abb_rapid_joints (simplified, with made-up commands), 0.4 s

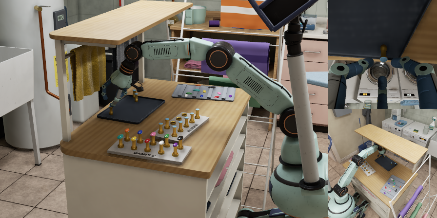R joints -2 34 50 -1 56 -60, 734 26 920, 45 1 -89, 41 89 22, 37, tips 0 -27 147, 23 13 146, -23 13 146. Torso joints 82. Base. Camera -60 1735 1600, 29 -89 -36, -95 -31 0
MoveAbsJ [-2.3,34.4,49.8,-0.9,56.0,-60.1], v10, fine, tool0;
g_MoveTo 37.4;
Set_thumb [0.0,-26.9,146.9];
Set_index [23.4,13.4,146.2];
Set_middle [-22.7,13.1,146.3];
Set_torso [82.5];
Set_base [0.0,0.0,0.0];

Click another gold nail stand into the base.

MoveAbsJ [-2.5,34.8,52.2,-1.1,53.0,-59.7], v60, fine, tool0;
g_MoveTo 28.0;
Set_thumb [0.0,-20.9,146.0];
Set_index [20.4,11.5,146.1];
Set_middle [-18.7,11.1,146.3];
